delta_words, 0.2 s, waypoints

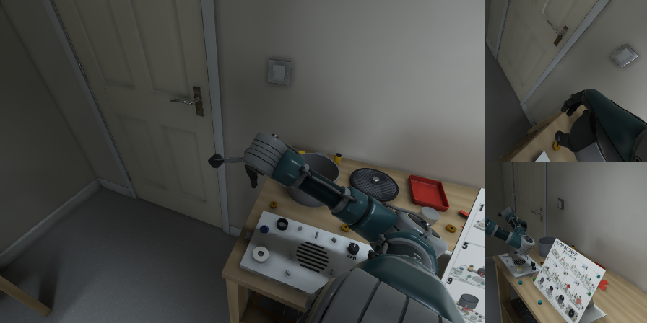R 29 474 491, 4 99 11, -7 -11 99, 38, tips 15 21 124, 24 73 125, 7 74 126, -10 41 66, -21 39 59. Base. Head -46 40. Camera 1493, 0 64 76, 100 0 0

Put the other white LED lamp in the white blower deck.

R right 20 down 3 away 52 cw 1 tipleft 1t500500500i500500500r500500499l499500499 B500500500
